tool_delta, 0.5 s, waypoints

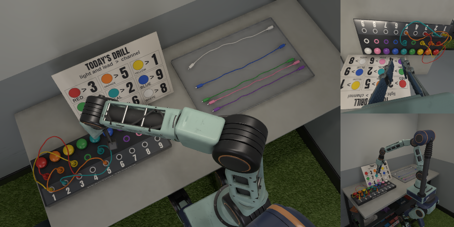R -235 923 294, -18 97 17, -71 -1 -70, 26. Base. Camera 1178, -1 94 35, 100 1 0

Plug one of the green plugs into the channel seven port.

R573323541497530467500 B500500500
